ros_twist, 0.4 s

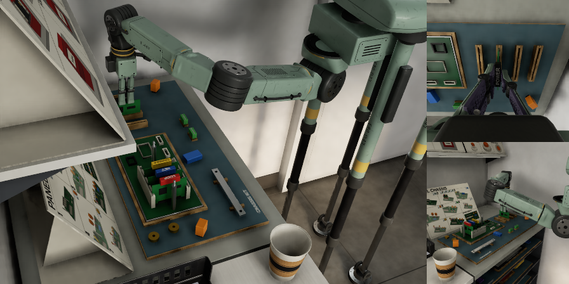R 723 -237 97, 0 -1 -100, 1 -100 1, 11. Base. Camera 1024 915 932, -36 -68 -64, -91 41 8

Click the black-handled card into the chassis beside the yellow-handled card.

twist: {linear: {x: 0.000, y: 0.013, z: 0.092}, angular: {x: 0.00, y: 0.00, z: 0.00}}
gripper: {position: 0.000}
cmd_vel: {linear: {x: 0.000, y: 0.000}, angular: {z: 0.000}}
